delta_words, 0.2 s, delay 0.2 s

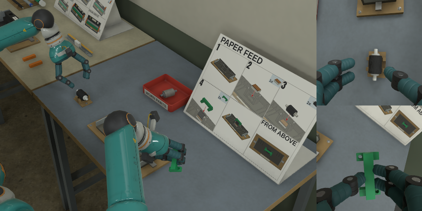R 47 804 764, 55 77 33, 82 -45 -34, 7, tips 0 -12 144, 12 12 145, -12 12 146. L -278 866 1198, 42 89 -17, -76 23 -61, 43, tips 0 31 145, 12 -29 147, -12 -30 147. Base. Camera 957, 0 63 77, 100 -1 0

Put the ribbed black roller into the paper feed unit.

R right 0 close 7t500525486i500475487m500476488 L right 4 down 17 near 5 tipaway 8 ccw 2 tipleft 9 close 5t500498500i500502500m500502500
